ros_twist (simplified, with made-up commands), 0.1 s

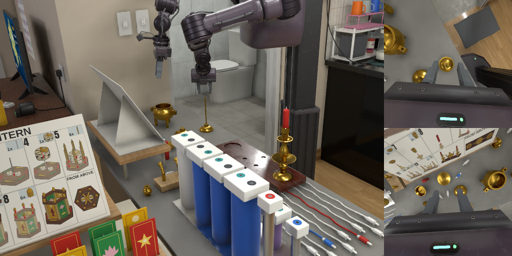R 489 -87 333, 17 0 -99, 0 -100 0, 38. L 271 -202 200, -11 -41 -91, -97 25 0, 40. Base. Camera 590 1446 733, -14 -91 -39, -98 17 -5

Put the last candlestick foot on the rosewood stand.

right_twist: {linear: {x: 0.000, y: 0.000, z: 0.000}, angular: {x: 0.00, y: 0.00, z: 0.00}}
right_gripper: {position: 0.038}
left_twist: {linear: {x: 0.000, y: -0.003, z: -0.016}, angular: {x: 0.00, y: 0.00, z: 0.00}}
left_gripper: {position: 0.040}
cmd_vel: {linear: {x: 0.000, y: 0.000}, angular: {z: 0.00}}
